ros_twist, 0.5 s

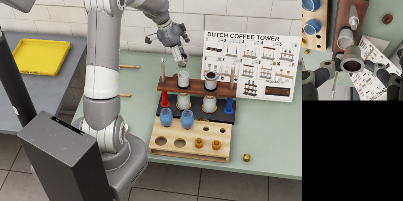R 632 68 308, 21 -27 -94, 82 58 2, 46, tips 0 -36 176, 30 100 175, 0 33 178, -30 94 176. Base. Camera -469 -607 1451, 53 42 -74, 55 -83 -7

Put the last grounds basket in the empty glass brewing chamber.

twist: {linear: {x: -0.028, y: -0.024, z: -0.032}, angular: {x: -0.01, y: 0.00, z: -0.13}}
gripper: {position: 0.031}
thumb: {thumb_x: 0.000, thumb_y: 0.000, thumb_z: 0.000}
index: {index_x: 0.000, index_y: 0.000, index_z: 0.000}
middle: {middle_x: 0.000, middle_y: 0.000, middle_z: 0.000}
ring: {ring_x: 0.000, ring_y: 0.000, ring_z: 0.000}
cmd_vel: {linear: {x: 0.000, y: 0.000}, angular: {z: 0.000}}
